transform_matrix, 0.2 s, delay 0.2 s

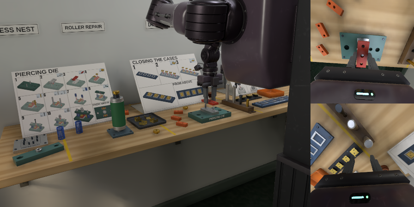R 565 -320 91, 0 0 -100, 61 79 1, 48. L 426 -70 83, 0 0 -100, -1 -100 0, 31. Base. Camera -466 633 399, 87 -41 -28, -44 -90 -5
right matrix: -0.792 0.611 0.004 0.565 0.611 0.792 0.005 -0.320 0.000 0.006 -1.000 0.091; gripper: 0.048
left matrix: 1.000 -0.006 -0.003 0.426 -0.006 -1.000 0.001 -0.070 -0.003 -0.001 -1.000 0.083; gripper: 0.031
base: 0.000 0.000 0.000

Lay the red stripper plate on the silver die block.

right matrix: -0.792 0.611 0.004 0.565 0.611 0.792 0.004 -0.320 0.000 0.006 -1.000 0.091
left matrix: 1.000 0.003 -0.004 0.427 0.003 -1.000 0.002 -0.070 -0.004 -0.002 -1.000 0.073; gripper: 0.000
